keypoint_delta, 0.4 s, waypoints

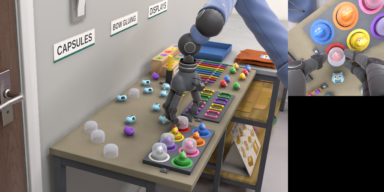R 164 619 1344, -1 100 0, -85 -1 -53, 37, tips 0 -31 176, 15 28 178, -15 28 178. Base. Camera 1452, 2 37 93, 100 -5 0

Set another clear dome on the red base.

R500500500507500504493499496t500496500i500504500m500504500 B500500500
